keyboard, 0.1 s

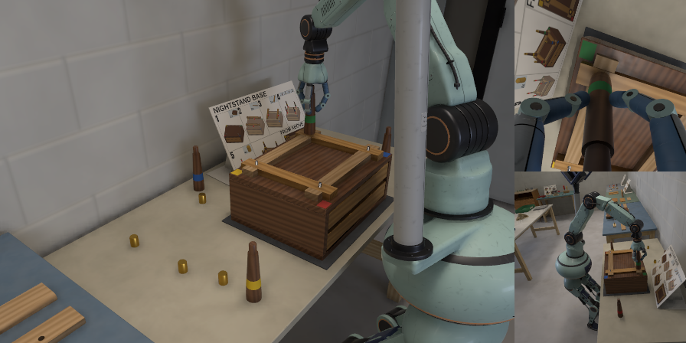R 166 483 1345, -1 100 1, 64 2 -77, 27, tips 0 -22 145, 18 10 146, -20 10 146. Base. Camera 752, -1 47 88, 100 1 0

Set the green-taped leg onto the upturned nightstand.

> a1 r1 w1 q12 z10 thumb 0 -3 0 index 4 3 0 middle -3 1 0
